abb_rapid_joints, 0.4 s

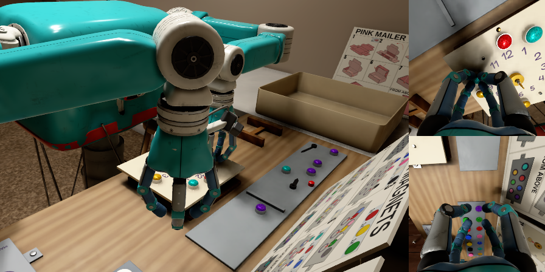R joints 86 57 -59 89 -86 102 -79, 519 -256 134, -1 -1 -100, 63 -78 0, 31, tips 0 -22 123, 22 0 123, 0 22 123, -22 0 123. L joints 93 27 -72 99 -90 90 14, 403 7 55, 1 0 -100, 23 -97 0, 11, tips 0 11 122, 12 0 123, 0 -14 122, -13 0 122. Torso joints 311. Base. Camera 735 -515 419, -51 73 -46, 80 60 6
T_ROB_R: MoveAbsJ [85.6,57.3,-59.1,88.7,-86.1,102.4,-78.9], vmax, fine, tool0;
T_ROB_R: g_MoveTo 30.5;
T_ROB_R: Set_thumb [0.0,-22.1,122.9];
T_ROB_R: Set_index [21.8,0.0,122.9];
T_ROB_R: Set_middle [0.0,21.9,122.9];
T_ROB_R: Set_ring [-21.8,0.0,123.0];
T_ROB_L: MoveAbsJ [92.6,27.1,-72.2,99.3,-90.4,90.5,14.0], vmax, fine, tool0;
T_ROB_L: g_MoveTo 11.2;
T_ROB_L: Set_thumb [0.0,11.0,121.8];
T_ROB_L: Set_index [12.3,0.0,122.5];
T_ROB_L: Set_middle [0.0,-13.5,122.3];
T_ROB_L: Set_ring [-12.9,0.0,122.1];
Set_torso [310.6];
Set_base [0.0,0.0,0.0];

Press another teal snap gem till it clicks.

T_ROB_R: MoveAbsJ [85.7,57.3,-59.1,88.8,-86.0,102.5,-78.8], vmax, fine, tool0;
T_ROB_R: g_MoveTo 30.7;
T_ROB_R: Set_thumb [0.0,-21.8,123.0];
T_ROB_R: Set_index [21.9,0.0,122.9];
T_ROB_R: Set_middle [0.0,22.0,122.9];
T_ROB_R: Set_ring [-22.2,0.0,123.1];
T_ROB_L: MoveAbsJ [93.2,29.6,-71.1,98.7,-88.6,91.7,11.2], vmax, fine, tool0;
T_ROB_L: g_MoveTo 12.2;
T_ROB_L: Set_thumb [0.0,12.3,122.0];
T_ROB_L: Set_index [14.1,0.0,122.5];
T_ROB_L: Set_middle [0.0,-14.9,122.1];
T_ROB_L: Set_ring [-15.0,0.0,122.2];
Set_base [0.1,0.0,0.0];
